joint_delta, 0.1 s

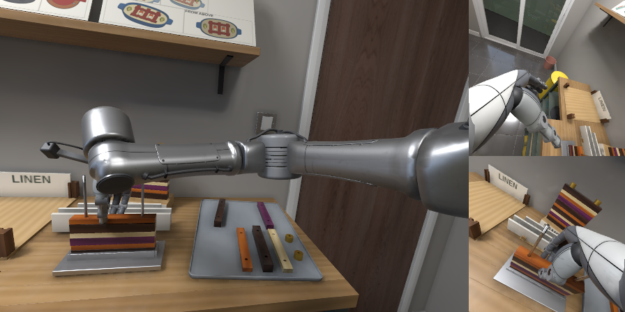R joints 73 34 -70 100 43 -97 112, 719 -62 119, 6 11 -99, 83 -56 -1, 21, tips 15 31 134, 25 67 136, 7 68 135, -11 67 131. L joints 93 82 -59 125 -108 88 -22, 575 229 370, 64 -49 -59, -36 -87 33, 104, tips 9 10 133, 25 -112 135, 7 -113 135, -11 -113 131. Torso joints 716. Base. Camera 195 89 386, 66 -72 -21, -72 -69 9

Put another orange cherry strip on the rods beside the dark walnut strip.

R497500499502496502502501t500500500i500501500m500501500r500501500 B500500500
